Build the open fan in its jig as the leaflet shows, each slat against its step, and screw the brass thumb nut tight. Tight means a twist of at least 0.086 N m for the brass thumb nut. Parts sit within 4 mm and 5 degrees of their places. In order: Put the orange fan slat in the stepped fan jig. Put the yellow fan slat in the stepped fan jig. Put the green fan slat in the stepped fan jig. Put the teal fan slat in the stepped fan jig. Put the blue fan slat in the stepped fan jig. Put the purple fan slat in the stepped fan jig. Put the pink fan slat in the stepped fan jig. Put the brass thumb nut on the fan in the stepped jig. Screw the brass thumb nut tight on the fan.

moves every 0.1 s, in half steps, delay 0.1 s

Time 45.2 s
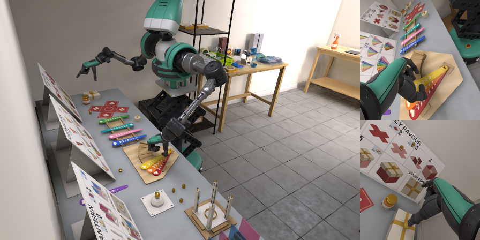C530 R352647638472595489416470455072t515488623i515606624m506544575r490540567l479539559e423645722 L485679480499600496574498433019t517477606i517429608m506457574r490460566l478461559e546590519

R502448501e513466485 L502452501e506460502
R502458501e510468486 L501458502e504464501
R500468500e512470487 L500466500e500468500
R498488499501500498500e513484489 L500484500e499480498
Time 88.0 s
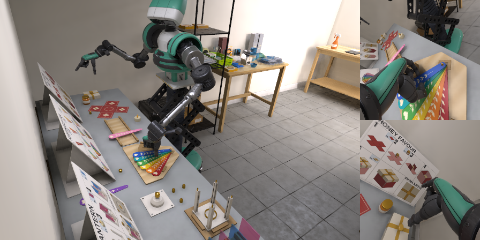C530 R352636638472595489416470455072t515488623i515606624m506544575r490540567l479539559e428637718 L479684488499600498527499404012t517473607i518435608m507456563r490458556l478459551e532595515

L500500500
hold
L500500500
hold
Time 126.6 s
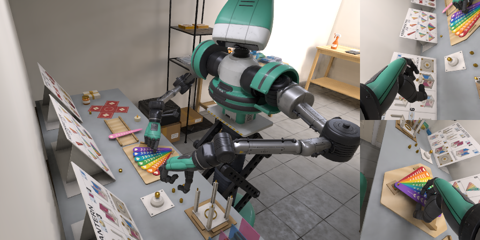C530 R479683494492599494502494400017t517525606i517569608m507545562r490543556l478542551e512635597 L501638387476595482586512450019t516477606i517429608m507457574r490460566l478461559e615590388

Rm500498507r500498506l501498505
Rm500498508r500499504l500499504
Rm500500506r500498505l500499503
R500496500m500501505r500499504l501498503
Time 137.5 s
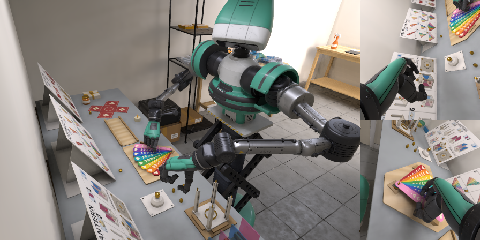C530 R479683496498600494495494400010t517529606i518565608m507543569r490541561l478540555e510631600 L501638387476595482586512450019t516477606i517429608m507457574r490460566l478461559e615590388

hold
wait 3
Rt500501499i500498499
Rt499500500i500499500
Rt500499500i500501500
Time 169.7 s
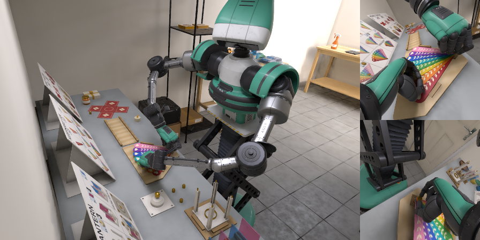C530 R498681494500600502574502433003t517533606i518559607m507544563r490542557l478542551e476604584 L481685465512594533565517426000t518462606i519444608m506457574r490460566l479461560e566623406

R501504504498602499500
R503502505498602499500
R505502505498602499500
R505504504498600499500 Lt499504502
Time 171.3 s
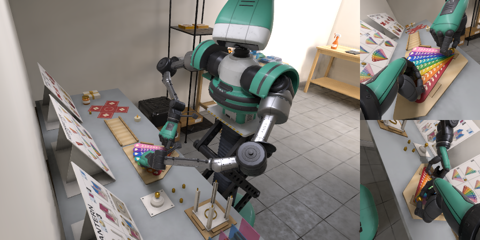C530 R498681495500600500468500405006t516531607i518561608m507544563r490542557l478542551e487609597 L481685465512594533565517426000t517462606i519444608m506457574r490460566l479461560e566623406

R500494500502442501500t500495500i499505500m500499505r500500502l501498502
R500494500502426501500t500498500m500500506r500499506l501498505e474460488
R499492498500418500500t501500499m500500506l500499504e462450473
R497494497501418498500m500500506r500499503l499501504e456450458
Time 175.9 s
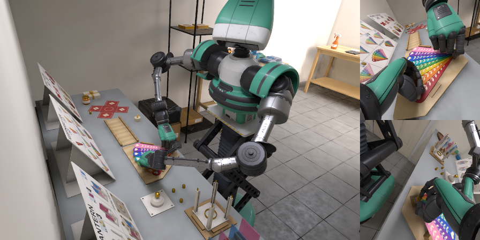C530 R498682494501600502530502405003t516533606i519559607m507545563r490542557l478541552e480602593 L481685465513594533565517426000t518462606i519444608m506457574r490460566l479461560e566623406

R505502504499606498500
R505502504498608499500
R504502501498590501500
R504500499498550501500 Lt499503502
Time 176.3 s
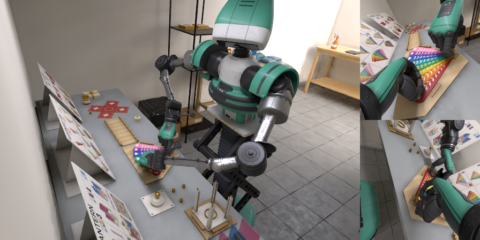C530 R497682495502600501456502410003t516534606i521559607m507545563r490542556l478542551e486611596 L481685465513594533565517426000t518462606i519444608m506457574r490460566l479461560e566623406

hold
hold
R503500497499496502500t504509496i500490495
R502500499501494504500t502504498i500495498
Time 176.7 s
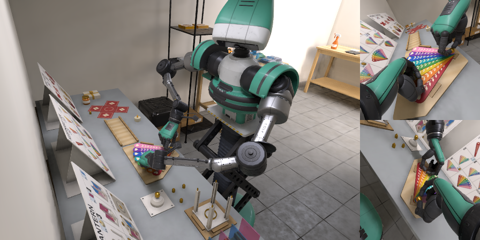C530 R497682495502600500445501417003t516534606i521559608m507545563r490542556l478542551e487612595 L481685465513594533565517426000t517462606i519444608m506457574r490460566l479461560e566623406

R502500499501492504500t500499500i501500500
R502500499499488502500i501501500
R501498498500472500500t500498500i500502500
R501496498500456500500t500497500i499502500
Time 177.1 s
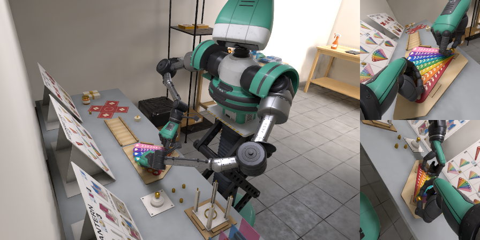C530 R498682495500600500452500412005t516533606i521560608m507545563r490542556l478542551e486610596 L481685465513594533565517426000t517462606i519444608m506457574r490460566l479461560e566623406

R501494498502438501500t500495501i500505499m500500501
R500492500502426501500t501495500i499505499m500499505r500498503l500499501
R498492499500420500500t501498500i498503500m500499506r500498506l501498505e472454488
R499494498501422498500m500500506r500499505l500498504
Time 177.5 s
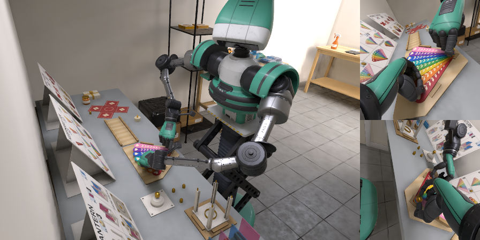C530 R498681495499600501497501400012t516527606i520566607m507544566r490541558l478541552e483602596 L481685465512594533565517426000t517462606i519444608m506457574r490460566l479461560e566624406

R497496497501424498500i498500500m500500506r500500503l501499506
R499498498500420500500i499500500m500500505r500500502l500499504
R501500498500416500500r500500502l501499504
R503500497501410498500m500500502r500500502l500500502
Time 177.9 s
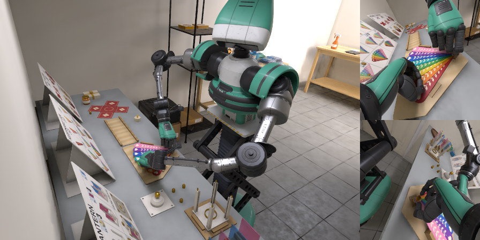C530 R498680494499600500552500415012t517528606i518566607m507544573r490540563l478539558e477599588 L481685465513594533565517426000t517462606i519444608m506457574r490460566l479461560e566624406

R503498497502402499500r500500502
R505498497502396499500r500500502
R504498499502392499500e474510407
R504500499502392501500r500500501
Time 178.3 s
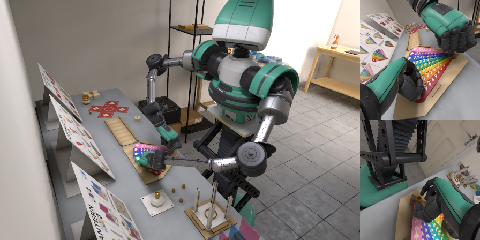C530 R498680494500600499596500470012t517528606i518566608m507544574r490540565l478539560e471602572 L481685465513594533565517426000t517462606i519444608m506457574r490460566l479461560e566624406

R504500499502392501500
R506500502504392501500e490500404
R503498503503392503500
R499500502503392503500e499486410
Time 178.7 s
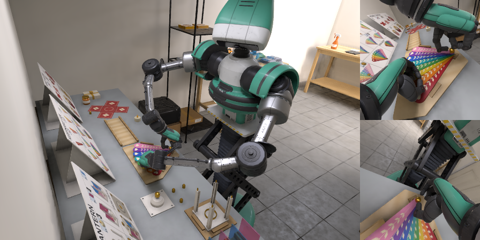C530 R499680494501600499588500547012t517528606i518566608m507544574r490540566l478539560e469602553 L481685465513594533565517426000t517462606i519444608m506457574r490460566l479461560e566624406

R499504502503394503500e503480416
R499506502503394503500
R501506502501392502500
R501508502501404502500e508486450
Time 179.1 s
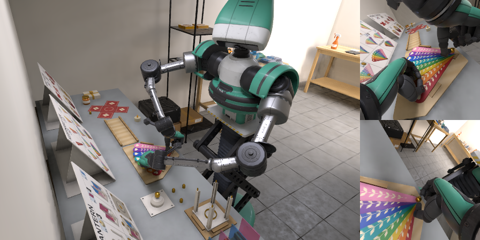C530 R500681494501600499530501595012t517528606i518566608m507544574r490540566l478539560e470599538 L481685465513594533565517426000t517462606i519444608m506457574r490460566l479461560e566624406

R500504500501444502500
hold
hold
Rt501501500i500499500
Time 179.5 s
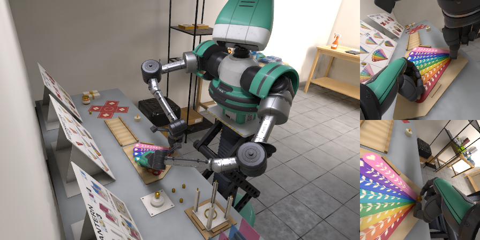C530 R500682495501600499496501600012t517528606i518566608m507544574r490540566l478539560e470598534 L481685465513594533565517426000t517462606i519444608m506457574r490460566l479461560e566624406

R499500502t500505500i500495500
R499498502502502501500
R499498502500504500500t500504500i500495500 Lt500504502
R498500501500506500500i501495500
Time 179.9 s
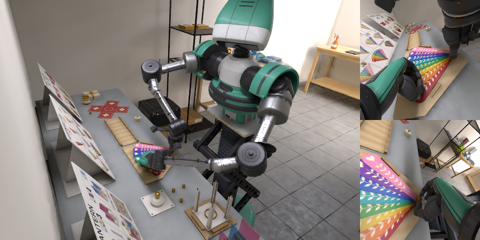C530 R500681495500600500497500600005t517532606i518561608m507544574r490540566l478539560e470598535 L481685465513594533565517426000t518462606i519444608m506457574r490460566l479461560e566624406

R498500501500506500500t501497500i501495500
R499500502500508500500t501500499i501498499
R500502500500534500500t501506497i501495496m500500497r500500498l501500498 Lt499503502
R501504498500570500500t501512494i501491494r500500497 L502506501
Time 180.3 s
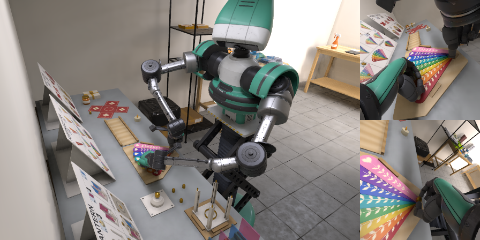C530 R500682495500600500510500600004t517531606i519558607m507544574r490540565l479539559e470599536 L481685465512594533565517426000t518462606i519444608m506457574r490460566l479461560e566624406

R499504498500592500500t501511495m500500497l501500497
R498504499498598499500t501512495i502489495m500500497r500500497
R498504499498600499500m500500497r500500497l501500497
R498506501498600499500m500500497
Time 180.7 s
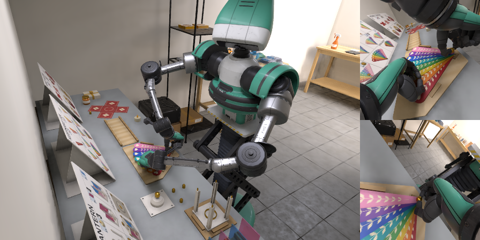C530 R500682494500600500564500577003t517533606i518559607m507544570r490540562l479539557e470602544 L481685465512594533565517426000t518462605i519444608m506457574r490460566l479461560e566624406

R498506501499600498500t502512494m500500497r500500497l500500498
R499504502499600498500m500500497l500500498
R499504504500600500500
R499504504500598500500m500500497r500501498l500501498
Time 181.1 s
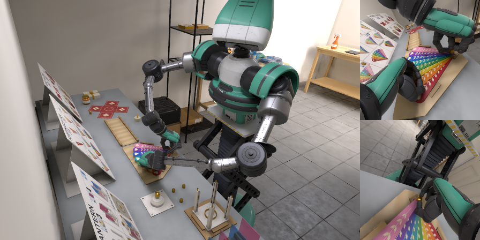C530 R499681494500600501600500505003t517533606i518559607m507544566r490540559l479539553e471605565 L481685465513593533565517426000t518462605i519444608m506457574r490460566l479461560e566624406

R499504504498570499500
R501504504498532499500
Rm500501499r499501499l500501499
hold
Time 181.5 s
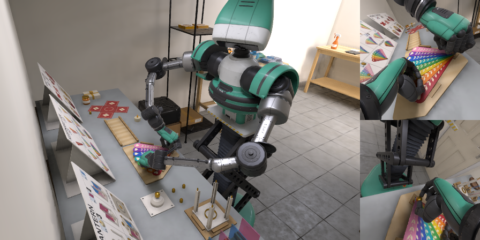C530 R499681494500600500596500473003t516533606i518559607m507544564r490541557l479540552e472605573 L481685465513594533565517426000t518462605i519444608m506457574r490460566l479461560e566624406

R503504505500500500500 Lt498503503
R501504504500528500500r500501499l500501499
R501504504500568500500
R499504504500592500500
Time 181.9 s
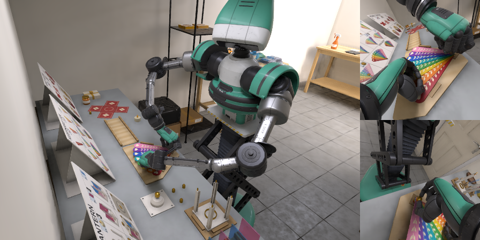C530 R498681494500600501588500452003t517533606i518559607m507545563r490542556l478542551e474604579 L481685465513593533565517426000t518462606i519444608m506457574r490460566l479461560e566624406

R499504504500600500500
R501504504499602502500
R503504505498600499500
R505504505498600499500
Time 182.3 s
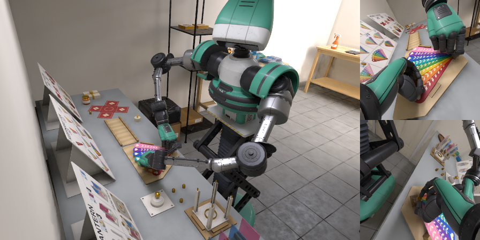C530 R498682494500600501533501406003t517533606i518559608m507545563r490542556l478542551e480602592 L481685465513594533565517426000t517462606i519444608m506457574r490460566l479461560e566624406

R505502505498598499500
R503502503498600499500
R504504501498600499500
R502502501498572499500 L501504498
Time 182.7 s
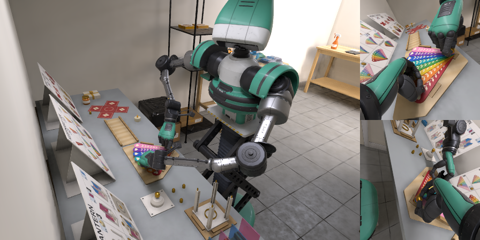C530 R497682495501600500462501407003t517533606i518559608m507545563r490542556l478542551e487610597 L481685465513594533565517426000t517462606i519444608m506457574r490460566l479461560e566624406

R502502499500532500500 Lt499503502
L501506498
hold
Rt502510495r500501500
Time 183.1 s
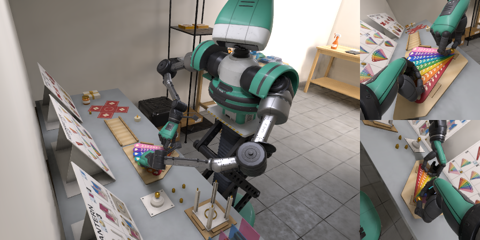C530 R497682495501600500449501414003t517533606i518559608m507545563r490542556l478542551e487613596 L481685465513594533565517426000t517462606i519444608m506457574r490460566l479461560e566624406

R502502499499498502500t501505498i501495498
R502502499499494502500t500499500i500500501r500499500
R502500499501492502500i500501500r500499500
R502500499501490502500t500498501i500502500
R502498499500478500500t500497500i500502499 L502506501
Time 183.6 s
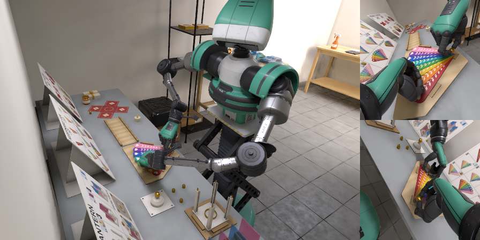C530 R497682495500600500453500412005t517532606i518560608m507545563r490542556l478542551e487612596 L481685465513594533565517426000t517462606i519444608m506457574r490460566l479461560e566624406

R501496498500462500500t500496501i499504499
R500496500502444501500t500496500i499505500m500499505r500500503l500498504
R500494500502430501500t500498500m500498507r500499503l500499503
R498492499501422498500m500498507r500499507l501498506
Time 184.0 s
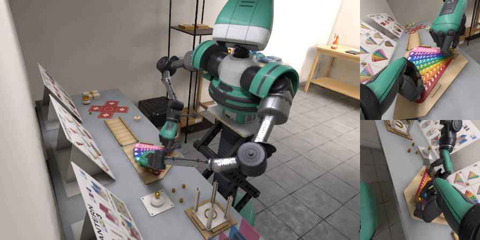C530 R498681495499600501484501401011t517528607i517565608m507544566r490542558l478541553e485606597 L481685465512594533565517426000t517462606i519444608m506457574r490460566l479461560e566624406

R499492498501420498500m499500506l500500503e464454473
R499496496500420500500l500500503e456452456
R499498498500420500500m500501503r500500502l500500502 Lt500503502
R501500498502414499500r500500502
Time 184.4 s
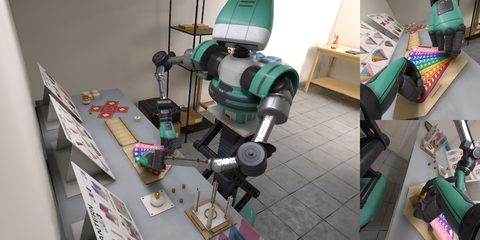C530 R498680494499600500540501409012t517527607i517566608m506543573r490541563l478540557e478598590 L481685465513594533565517426000t517462606i519444608m506457574r490460566l479461560e566623406

R502500499502408499500r500500502
R503498497502398499500l501500501
R505500497502390499500e470512408
R507500498502384499500l500499501
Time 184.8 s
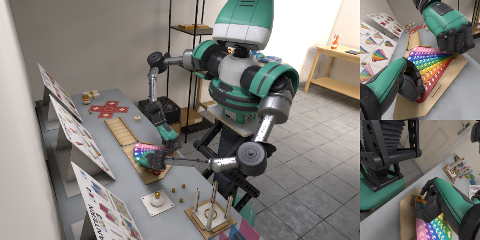C530 R498680494499600500590501456012t517527607i517566608m507543574r490541566l479540559e472600575 L481685465513594533565517426000t518462606i519444608m506457574r490460566l479461560e566624406

R506500500504382499500l500499501
R506498502504382499500e487502394 Lt499503502
R503498503504384501500
R501500502504384501500e500494404
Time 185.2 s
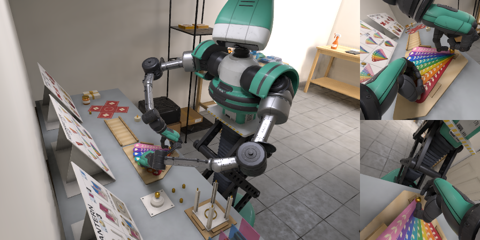C530 R499680494500600499592500539012t517527607i517566608m507543574r490541566l479539560e469601554 L481685465513594533565517426000t518462606i519444608m506457574r490460566l479461560e566624406

R501504502504382501500
R502508501503382503500e509488419
R504508501503382503500e510484428
R499506502501408502500
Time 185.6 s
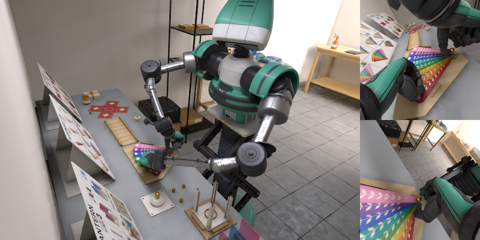C530 R500681494500600499541500591012t517527607i517566608m507543574r490541566l479539560e470600541 L481685465513594533565517426000t518462606i519444608m506457574r490460566l479461560e566624406

R499502502501454502500
hold
R500500500502498501500
hold
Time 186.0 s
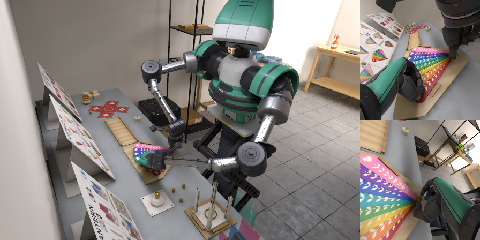C530 R500682495500600500501500600012t517527607i517566608m507543574r490541566l479539560e471598535 L481685465513594533565517426000t517462606i519444608m506457574r490460566l479461560e566624406

hold
Rt501505500i501495500
R500498500500502500500
R500498500500504500500i501495500
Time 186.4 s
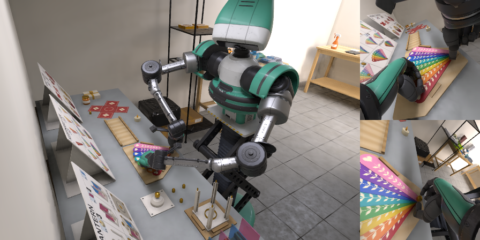C530 R500682495500600500501500600009t517530607i518564608m507543574r490541566l479539560e471598535 L481685465513594533565517426000t517462606i519444608m506457574r490460566l479461560e566624406

R498498501500506500500t500502500i500495500
R498500501500506500500i501495500
R500502500500506500500t500499499i500498499
R500502500500526500500t501503497i501495496m500500498r500500498l500501498
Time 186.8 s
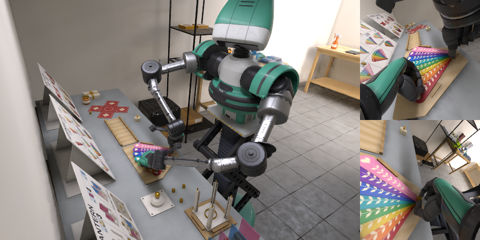C530 R500682495500600500505500600004t517532607i518559609m507544574r490541566l479539560e471599535 L481685465513594533565517426000t517462606i519444608m506457574r490460566l479461560e566624406

R499504498498562499500t501508495i501492494m500500497r500500497l501500497
R499502498498588499500t501510495i502491495m500500497l501501497
R498502499498596499500m500500497r500500497l501501497
R498504499498596499500i502491495m500500497r500500497
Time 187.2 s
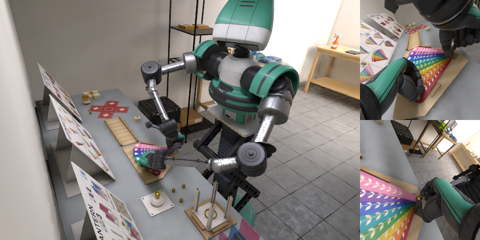C530 R500682494500600500542500591003t518533605i518559607m507544571r490541563l479539557e470601541 L481685465512594533565517426000t517462605i519444608m506457574r490460566l479461560e566624406

R498504501500598500500m500500497l500500498
R499504502500598500500i501490495m500500497r500500497l500500498
R499504502498596499500m500500497l500500498
R499504504498596499500 Lt499503503
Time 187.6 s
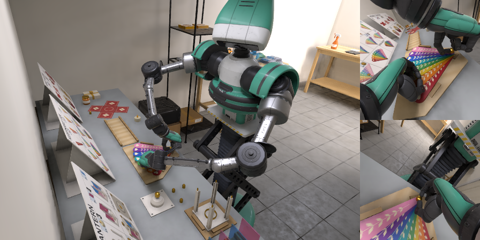C530 R499682493499600501594501533002t517533606i518559607m507544567r490541559l479540554e470605559 L481685465513593533565517426000t518462605i519444608m506457574r490460566l479461560e566624406

R501504504499596498500m500500497r500501498l500501498
R503504505499574498500
R503504505498538499500
Rt503508496m500501499r499501499l500501499
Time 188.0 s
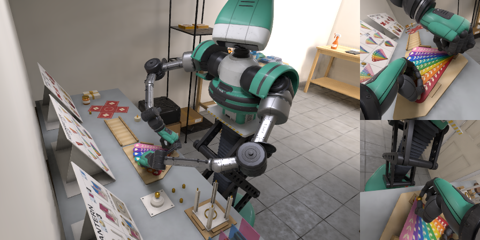C530 R499682493500600501597501475002t516534605i518559607m507544564r490541557l478541552e472605573 L481685465513594533565517426000t518462606i519444608m506457574r490460566l479461560e566624406

hold
hold
R505504504500520500500t504512494i503487493r500501499 Lt499504502
R503506505500562500500t504513493i503487492
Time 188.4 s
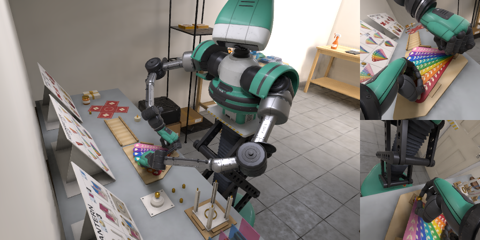C530 R498682493499600501596501472003t517534606i518559607m507545563r490542556l478542551e473605575 L481685465513593533565517426000t518462606i519444608m506457574r490460566l479461560e566624406

R503506505500592500500t503513493i502486492
R502508507498602499500 L502504501
R505506505498602499500
R505506504498600499500 L502506499t499503502
